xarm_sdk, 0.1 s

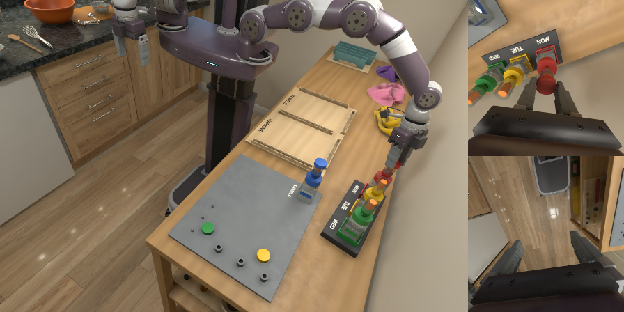R 325 -127 1196, 0 0 -100, 0 100 0, 94. L 117 757 1069, 9 13 -99, -82 58 0, 38. Base. Camera 940 590 1641, -65 -31 -69, -52 85 10
right.set_servo_cartesian([325.1, -127.1, 1196.3, -180.0, -0.1, 180.0])
right.set_gripper_position(850)
left.set_servo_cartesian([116.7, 756.8, 1068.8, -179.9, 9.3, -125.1])
left.set_gripper_position(340)
base.move(0.0, 0.0, 0.0)

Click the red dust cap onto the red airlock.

right.set_servo_cartesian([325.0, -127.7, 1196.2, -179.9, -0.1, 180.0])
left.set_servo_cartesian([116.4, 755.8, 1056.2, -179.9, 9.3, -125.1])
left.set_gripper_position(216)
base.move(0.0, -0.1, 0.0)
